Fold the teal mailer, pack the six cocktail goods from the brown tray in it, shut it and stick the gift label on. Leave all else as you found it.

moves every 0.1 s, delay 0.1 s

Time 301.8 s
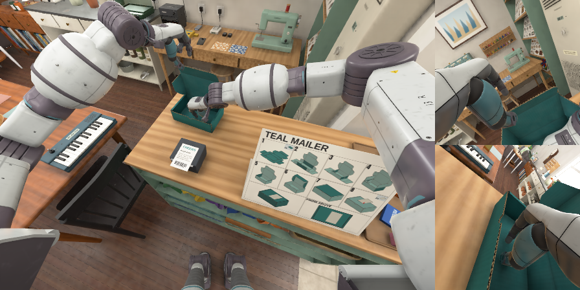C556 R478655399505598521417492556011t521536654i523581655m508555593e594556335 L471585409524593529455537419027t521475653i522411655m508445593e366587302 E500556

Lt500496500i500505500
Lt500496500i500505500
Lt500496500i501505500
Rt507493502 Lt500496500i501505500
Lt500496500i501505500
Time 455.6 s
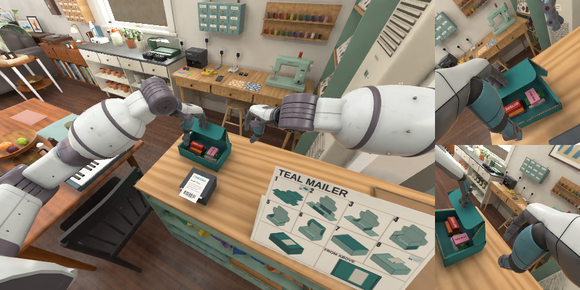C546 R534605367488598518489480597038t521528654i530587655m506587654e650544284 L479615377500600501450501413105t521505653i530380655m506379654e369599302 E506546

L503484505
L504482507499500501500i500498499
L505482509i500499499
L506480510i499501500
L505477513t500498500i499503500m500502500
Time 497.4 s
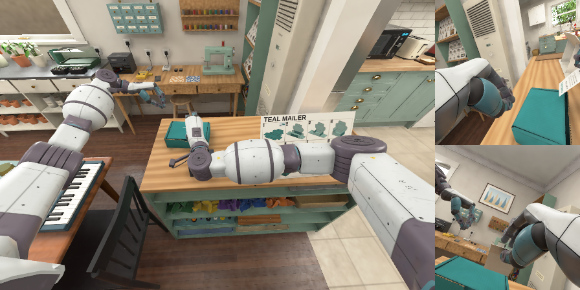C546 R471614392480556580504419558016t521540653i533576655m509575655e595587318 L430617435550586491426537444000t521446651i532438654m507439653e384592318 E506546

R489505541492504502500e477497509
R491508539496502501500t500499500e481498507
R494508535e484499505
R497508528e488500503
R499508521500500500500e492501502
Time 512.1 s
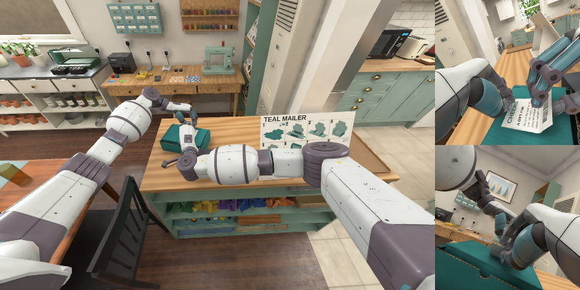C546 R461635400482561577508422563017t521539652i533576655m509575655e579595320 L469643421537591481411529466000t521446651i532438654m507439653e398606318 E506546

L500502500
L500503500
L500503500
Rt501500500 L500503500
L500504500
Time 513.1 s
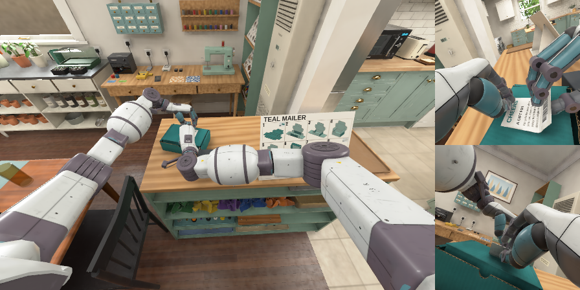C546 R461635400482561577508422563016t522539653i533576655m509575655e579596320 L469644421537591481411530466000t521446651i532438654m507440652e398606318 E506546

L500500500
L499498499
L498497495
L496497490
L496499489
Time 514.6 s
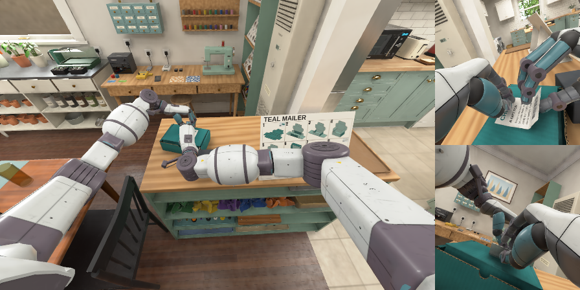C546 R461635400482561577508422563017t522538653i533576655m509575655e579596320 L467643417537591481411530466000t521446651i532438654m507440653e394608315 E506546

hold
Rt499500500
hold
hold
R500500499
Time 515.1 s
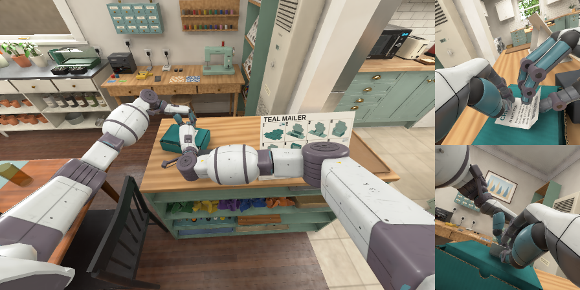C546 R461635400482561577508422563016t521539653i533576655m509575655e579596320 L467643417537591481411530466000t521446651i532438654m507440652e394608315 E506546

R499501497499500500500
R499502496
R499501496499500501500
R499501496499500501500
R499500495499500500500
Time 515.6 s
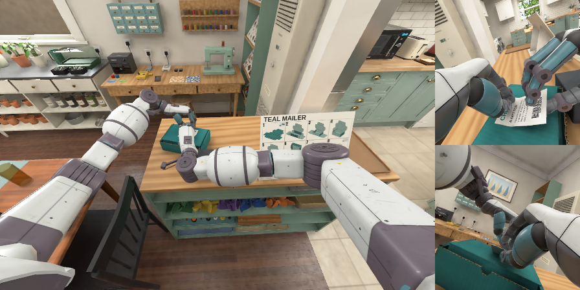C546 R461636398481562576508423564017t521539653i533576655m509575655e579596319 L467643417537591481411530466000t521446651i532438654m507440652e394608315 E506546

R498500494499500500500
R497499492498500500500
R497499491t501500500e499499501
R497498490499500500500e499498501
R498499491499500500500t501500500
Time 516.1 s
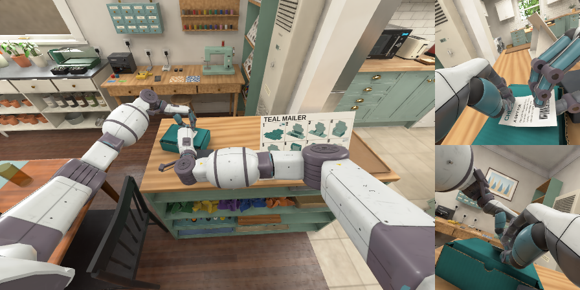C546 R460636395481563575508425565017t521539653i533576655m509575655e579597319 L467643417537591481411530466000t521446651i532438654m507440652e394608315 E506546

R498499492t501500500
R499499495499500501500 L500504499
hold
hold
hold
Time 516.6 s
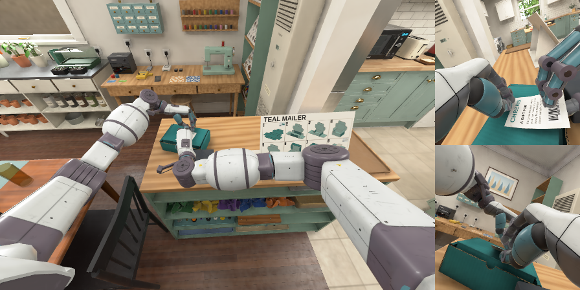C546 R459635392481564574509426567017t522539653i533576655m509575655e580598319 L467643417537591481411530466000t521446651i532438654m507440652e394608315 E506546

hold
R500499504502500499500 L500500501
R501496508504500499500 L500496503
R502492510505500498500 L498490508
R502488509507500498500e499492504 L496485514t505473487i496520490m500507496
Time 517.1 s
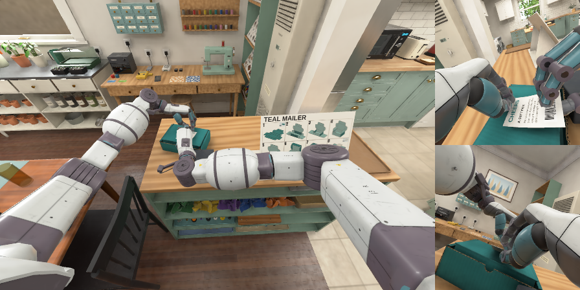C546 R459634394482562576508423564017t522539653i533576655m509575655e579597319 L467642417537591481411529466000t521446651i532438654m507440653e395608315 E506546

R502486508508500498500e498491504 L496487519501500499500t503483492i497512494m500501498
R502485507508500498500e499493504 L498493520502500498500t502503499i499495499m499490501
R502486508508500498500e499494503 L498495521503500498500t501517502i498484500m499483502
R502487508507500499500e499494503 L497494522503499498500t501519503i499484501m500487502
R502487509506500499500 L497492522503499497500i499487501m500488501
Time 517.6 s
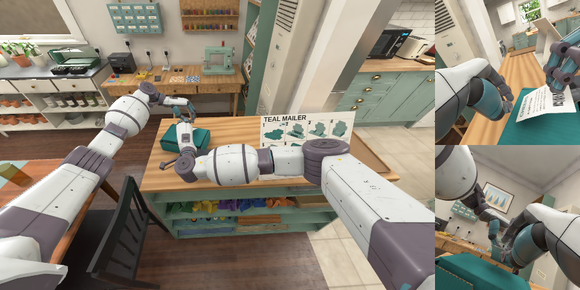C546 R461626398484551585505415552017t522539653i533576655m509575655e579593321 L466637428540590483412533467005t521454652i531428654m506428654e400602322 E506546

R502489510505500499500 L497495519503499497500
R502491511504500499500 L499498512t500502500
R503491513503500499500
R503491513e501492503
R503491513e501491504
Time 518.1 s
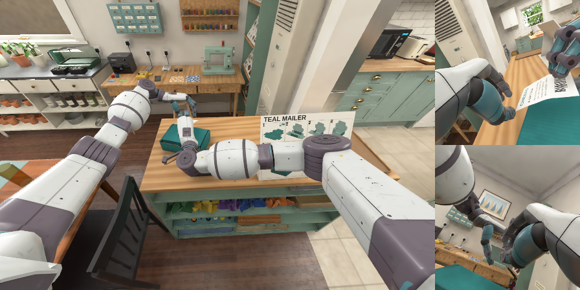C546 R462620405485545588503411546017t522539653i533576655m509575655e579591322 L465635435543589486413537467024t522464653i530419655m506419654e406597327 E506546

R503491515e501491504
R504492516499500499500t500499500e501491503
R504493518499500498500e501491503
R504495519e500492503
R503502517499500498500e498496502
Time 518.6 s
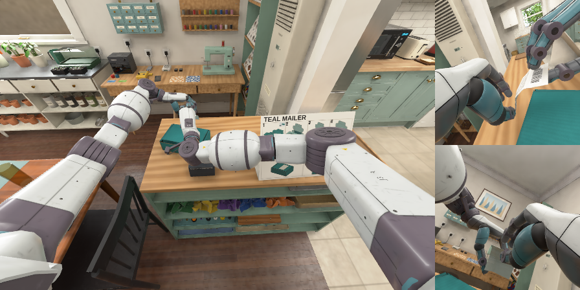C546 R464615413486546588502411546017t521538653i533576655m509575655e579585324 L465634435543589487413537467025t522464653i530419655m506419654e406597327 E506546

R503504514500500498500e498497502
R501502508t500501500
hold
R500500500
hold
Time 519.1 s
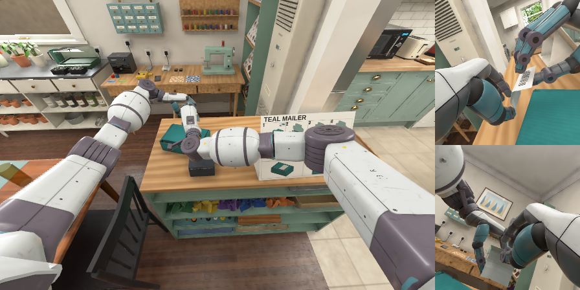C546 R465616418487546588500411546017t521539653i533576655m509575655e579584325 L465635435543589486413537467025t522464653i530419655m506419654e406597327 E506546

hold
Rt499500499
R500500499499500500500
R499500496496500501500
R498500492494500502500
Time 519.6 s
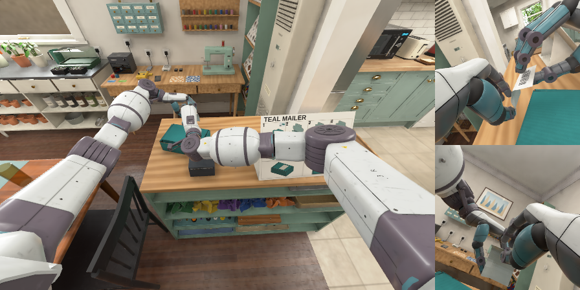C546 R465616418487547587500412547017t521539653i533576655m509575655e579584325 L465635435543589487413537467025t522464653i530419655m506419654e406597327 E506546

R498500490493500502500
R498500491492501502500t500500501
R498501493491501503500
R498503494491500503500e503498500
R499504494491500503500t501501500e503497501
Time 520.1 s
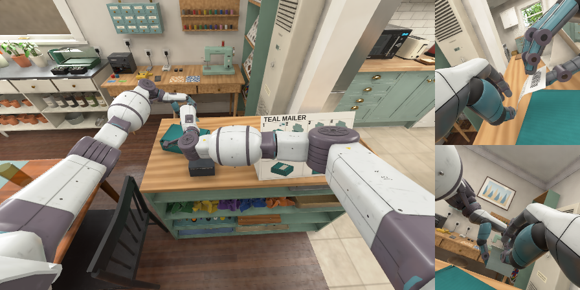C546 R464617413485558580505420560017t521539653i533576655m509575655e580584324 L465635435543589487413537467025t522464653i530419655m506419654e406597327 E506546

R499503494492500502500
R499502496494500501500
hold
hold
hold
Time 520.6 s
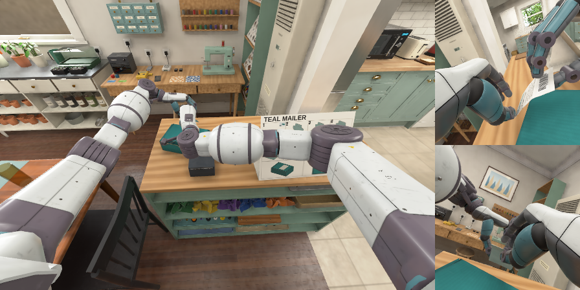C546 R463618411483565574507426567016t521539653i533576655m509575655e581583324 L465634435543589487413537467025t522464653i530419655m506419654e406597327 E506546

hold
hold
R499501496500501501500
R499502492
R498504490501502501500
R499504491
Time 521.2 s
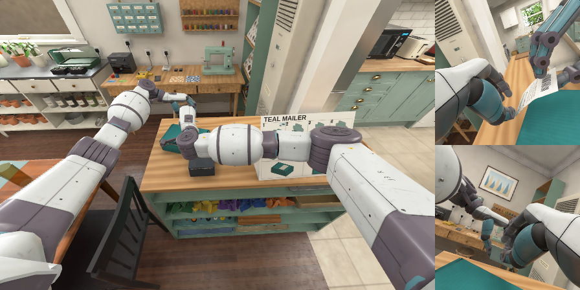C546 R463619409483565574508426567016t521539653i533576655m509575655e581585324 L465635435543589487413537467025t522464653i530419655m506419654e406597327 E506546

R498507492500502501500
R499509494500502501500t500499500e496505499
R499511494500502501500e495505499
R499510494
R500506496500501500500
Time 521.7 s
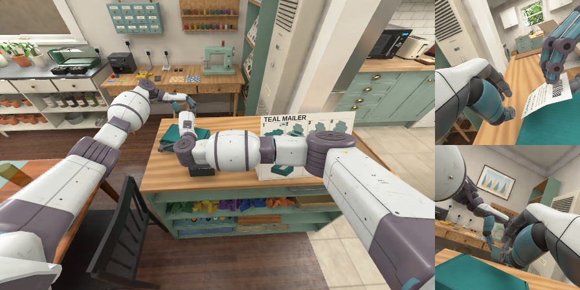C546 R462623405484564575512426566017t521539653i533576655m509575655e579588323 L465635435543589487413537467025t522464653i530419655m506419654e406597327 E506546

hold
R500500500
hold
Rt500501500
hold
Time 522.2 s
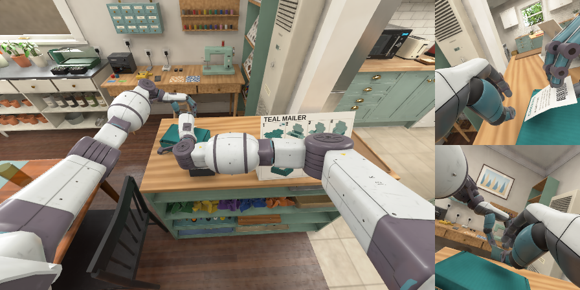C546 R462624404485564575512426566017t521538653i533576655m509575655e579589322 L465635435543589487413537467025t522464653i530419655m506419654e406597327 E506546

hold
hold
hold
hold
hold
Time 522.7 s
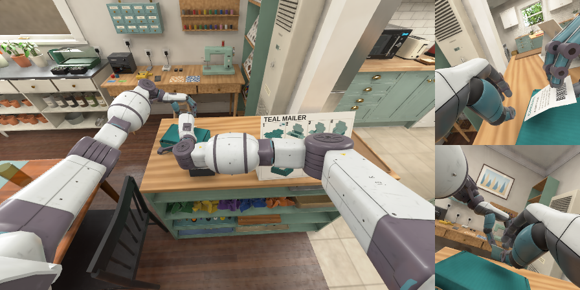C546 R462624404485564575512426566016t521539653i533576655m509575655e579589322 L465635435543589487413537467025t522464653i530419655m506419654e406597327 E506546

R500503499
R500506498
R499508497
R499507497500499500500t500499500
R499508497
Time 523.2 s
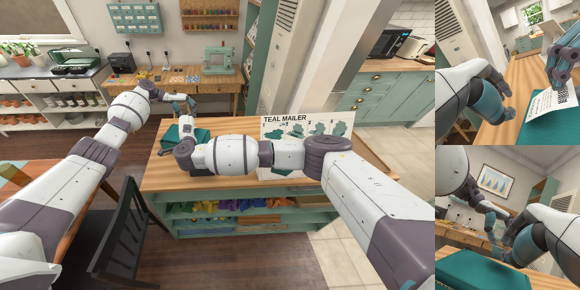C546 R462626404485564575512426566016t521539653i533576655m509575655e579591322 L465635435543589487413537467025t522464653i530419655m506419654e406597327 E506546

R500509497
R499510496499500500500e498503499
R499509495e498502499
R499509495498500501500e499503498
R499511495497500501500 L501500499
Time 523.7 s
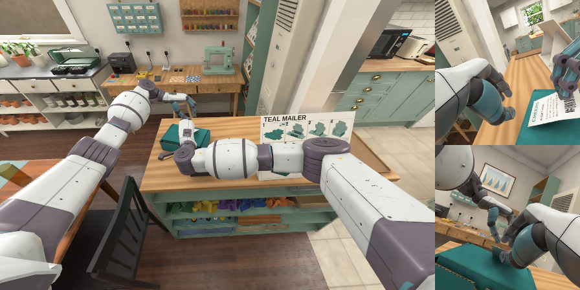C546 R462631402484565574512426567017t521538653i533576655m509575655e578593321 L465635435543589487413537467025t522464653i530419655m506419654e406597327 E506546

R499511496t501501500 L504499494
R499510496498500500500 L507499489
R499510497496500501500 L509501484
R499509499495500501500 L510503481
R500508500495500501500 L510506480
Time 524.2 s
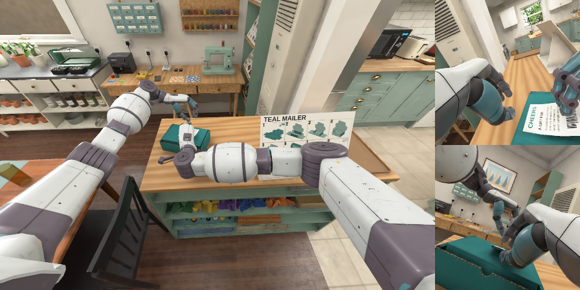C546 R461637399483569571513430570016t522539653i533576655m509575655e578596320 L468635431543589487413537467025t522464653i530419655m506419654e403601324 E506546

R501507500496500501500e501499501 L510508481
R501507501497500501500t499498500 L507508485
R500506501497500501500 L504507487
R500504501t499497501 L502506492
Rt499497501 L501505496
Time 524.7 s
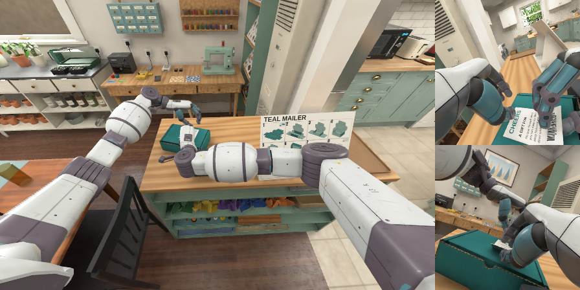C546 R461640399482573566514436575014t522541653i533576655m509575655e578596319 L472638421543589487413537467025t522464653i530419655m506419654e398609316 E506546

R500501500t499496501 L501505498
R500502500 L500504498
Rt498496501 L500503499
Rt498495501
hold
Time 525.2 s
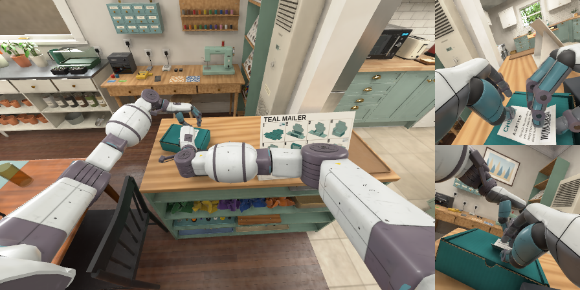C546 R461641399482573566514436576015t522541653i533576655m509575655e578597319 L472640420543589487413537467025t522464653i530419655m506419654e397610315 E506546

Rt498494501
hold
L501503502
Rt498493501 L501506504
L501507505
L501505504
Rt498493501
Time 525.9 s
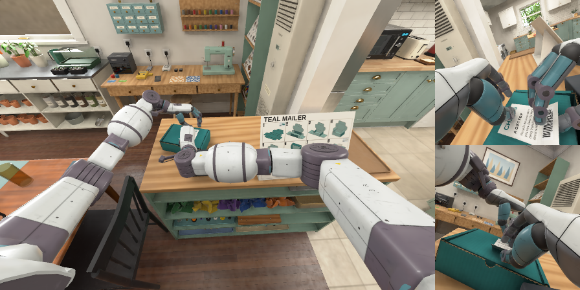C546 R461641399482573566514436575015t522541653i533576655m509575655e578597319 L472642421543589487413537467024t522464653i530419655m506419654e399610316 E506546

Rt498493501 L500503500t499501500
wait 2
Rt498492501
L500504500t498502500
Rt497491502 Lt498503500
L501505500t498503501
Lt498504501
hold
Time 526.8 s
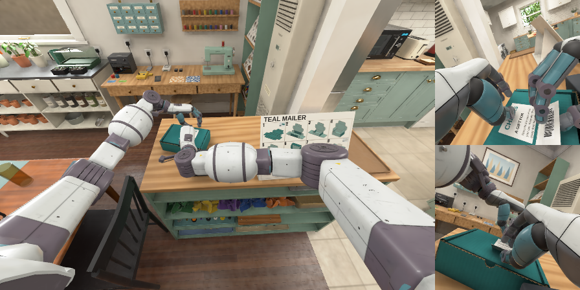C546 R461641400482573566514436575016t521540653i533576655m509575655e578597320 L472643421543589487413537467023t522463653i530419655m506419654e399610316 E506546

Lt498505501
Lt497505501
Rt498491501
L500500500t497506501
Rt498490501 L500498499
L498497495
L497498488
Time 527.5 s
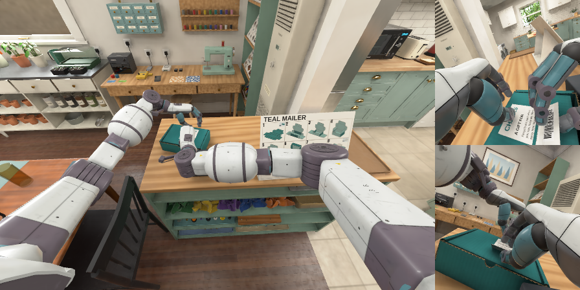C546 R461641399482573566514436575016t522539653i533576655m509575655e578597319 L472642421543589487413537467027t520466653i530419655m506419654e399610316 E506546

Rt497491502 L496501486
L497504489500501500500t501498500
L498505495t502497500
Lt502497500
L501504500t502498500
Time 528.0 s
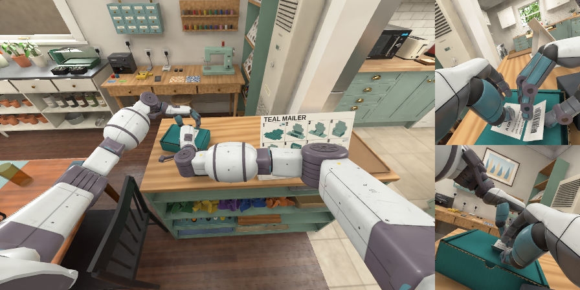C546 R461641400482573566514436575017t521538653i533576655m509575655e578597320 L471642416543589487413537468025t520465653i530419655m506419654e395612312 E506546

Lt502499500
Rt498492501
L501503500t501502500
L501504500t501502500
L501505500t501503500
L501506500
Rt499493502 Lt500504501
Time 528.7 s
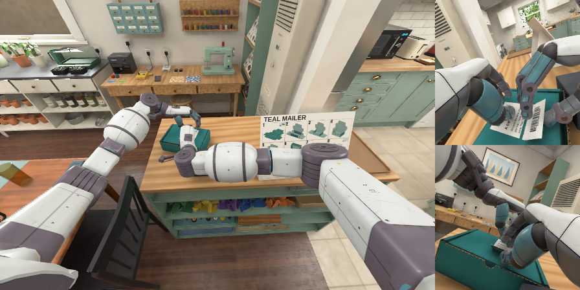C546 R461641400482573566514436575017t521539653i533576655m509575655e578597320 L470643416543589487413537468022t522462652i530419655m506419654e395613312 E506546

Lt500505501
hold
Rt499492501 Lt500506502
Lt500507502
R500502501 L501506500
R500500500 Lt500508502
R500498499 L501507500
R499499498 Lt499509502
R499500498 L502507500t499510502
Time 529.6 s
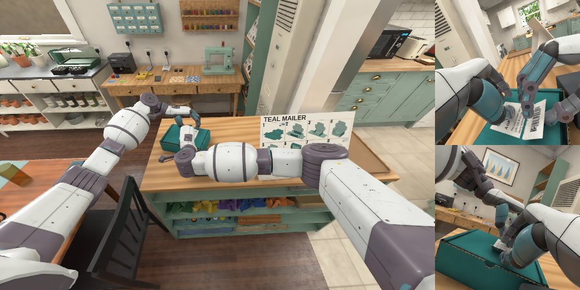C546 R461640399482573566514436575019t521537654i533576655m509575655e578597320 L470643416543589487413537468022t522462653i530419655m506419654e395613312 E506546

R499500498t499496500
R499500498t500497500 Lt499511502
R499501497t500498500 L501507500
R499501497t500499500 L501507500500500499500t498512502
R499500497t500501500
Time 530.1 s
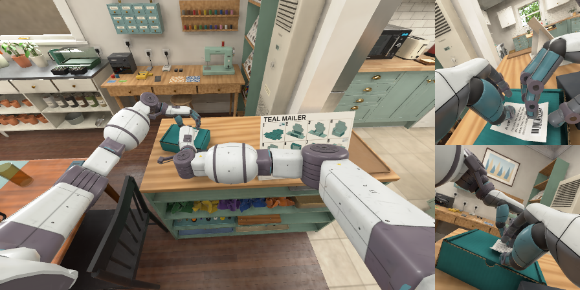C546 R461640397482573566514436575021t521535654i533576655m509575655e578597319 L470643416543590487413537468023t522462653i530419655m506419654e395613312 E506546

R499500498 Lt498512502
Rt501503500 L501507500t498512502
Rt501504500
Rt501504500 Lt497513501
hold
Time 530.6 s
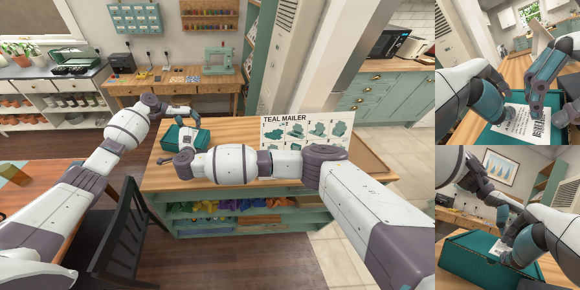C546 R460640396482573566514436575018t521537654i533576655m509575655e578598319 L471642416543589487413537468024t522464653i530419655m506419654e395613312 E506546

hold
Lt497512502
R499502502
hold
hold
hold
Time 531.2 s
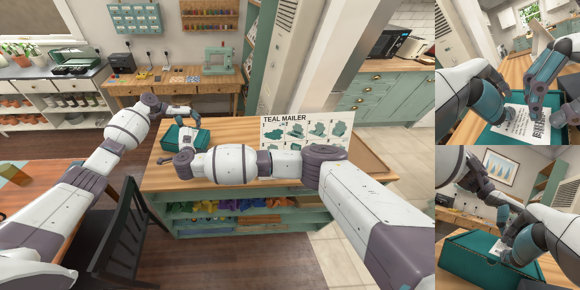C546 R460640396482573566514436575016t522540654i533576655m509575655e578598319 L471642416543589487413537468025t522464653i530419655m506419654e395613312 E506546

R500499500 L499502500
R501497500 L496497500
R502495502e502494502 L489492501
R503494505 L480491501
R507495513 L469493501499496499500t500496499
R512500522e506493501 L460499500498492499500t502491499
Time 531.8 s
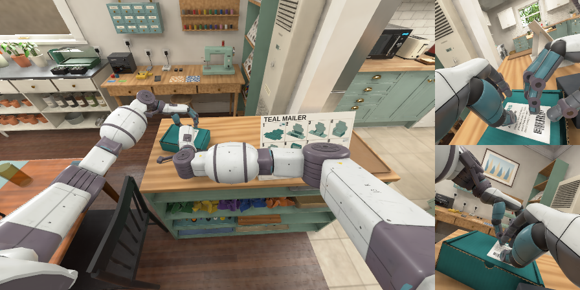C546 R461638397482573566514436575016t522540654i533576655m509575655e579596319 L467639416543589487413537468036t519475655i530419655m506419654e393611311 E506546

R514502528e506492502 L456502500498490499500t502490498
R513500529e505492502 L456501501499490499500
R514501528e505494502 L456502500499491499500
R514501528e504494502 L459503499499491500500t500499500
R513503525e503496501 L475507500499494500500
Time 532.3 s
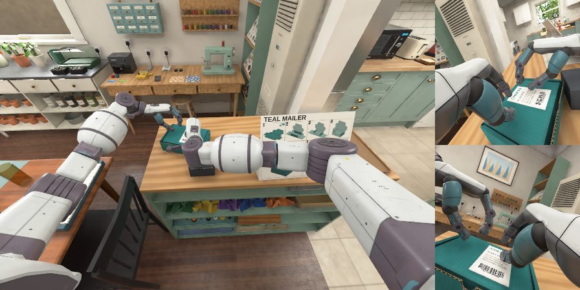C546 R468637411482573566514436575016t522540654i533576655m509575655e582592320 L444639417547588492420538453025t521465653i530419655m506419654e381611303 E506546

R511504522e501498501 L491511500
R508508515e499501500 L500512500
R504508510 L501509500
R500504504
hold
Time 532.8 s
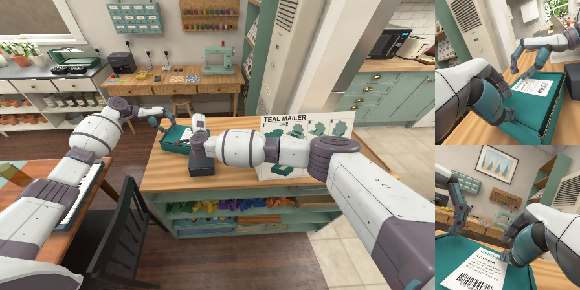C546 R473639421482573565514436576016t522540654i533576655m509575655e583591321 L438643417547588494423538449025t521465653i530419655m506419654e379612300 E506546

L500502499
hold
hold
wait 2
R501501499 L501502500
hold
